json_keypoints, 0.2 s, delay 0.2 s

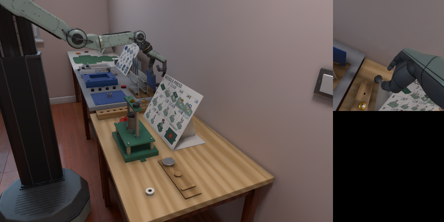R 57 792 1002, 1 -1 -100, 19 98 -1, 27, tips 20 25 149, 20 88 150, 8 53 90, -13 48 80. Base. Camera 1431 277 1397, -84 36 -40, 38 93 3
{"arm": {"points": [56.3, 793.7, 1121.8, 52.8, 769.1, 1002.1, 61.5, 814.9, 1001.5], "thumb": [19.7, 24.6, 148.7], "index": [19.8, 88.0, 149.6], "middle": [7.8, 52.6, 89.7], "ring": [-13.5, 48.3, 79.5]}, "base": [0.0, 0.0, 0.000]}

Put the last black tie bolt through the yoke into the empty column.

{"arm": {"points": [52.7, 795.9, 1090.0, 49.4, 772.6, 970.0, 56.9, 818.6, 970.0], "thumb": [19.9, 24.4, 148.7], "index": [19.7, 88.1, 149.6], "middle": [7.4, 52.6, 89.2], "ring": [-13.5, 48.3, 79.6]}}
